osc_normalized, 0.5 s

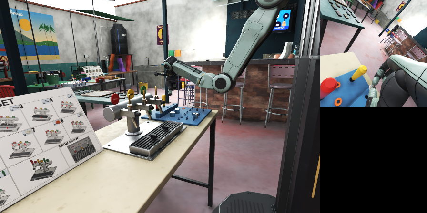R 601 -298 891, -4 -7 -100, 27 -96 5, 4, tips 22 38 129, 25 69 132, 8 53 78, -14 51 70. Base. Camera 261 948 1149, 31 -92 -25, -95 -31 -4

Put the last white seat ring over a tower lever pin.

[-0.069, 0.476, 0.446, 0.007, 0.001, 0.575, 0.99, 0.000, 0.000, 0.000, 0.000, 0.000, 0.000, 0.000, 0.000, 0.000, 0.000, 0.000, 0.000, 0.000, 0.000, 0.000]
